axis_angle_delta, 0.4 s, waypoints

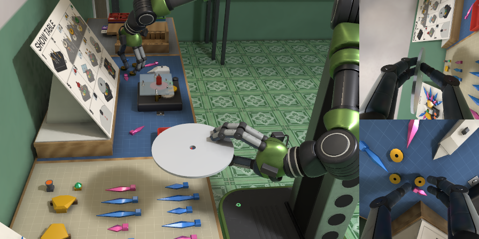R 580 -316 35, 0 0 -100, -77 64 0, 31, tips 0 -24 145, 12 24 147, -12 24 146. L 384 335 177, 88 -45 17, 15 -8 -98, 0, tips 0 9 144, 12 -7 146, -12 -6 146. Base. Camera 528 928 625, -9 -83 -56, -100 9 2

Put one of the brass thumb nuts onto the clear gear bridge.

right position: 0.0 0.0 -1.8; rotation: 0.13 -0.72 0.68 0.1; gripper: 3.1; thumb: 0.0 0.0 0.0; index: 0.0 0.0 0.0; middle: 0.0 0.0 0.0
left position: 0.0 0.1 0.0; rotation: 0.44 0.89 -0.08 0.2; thumb: 0.0 -2.5 -1.4; index: 0.0 2.7 -1.6; middle: 0.0 2.3 -1.3
base: 0.0 0.0 0.0
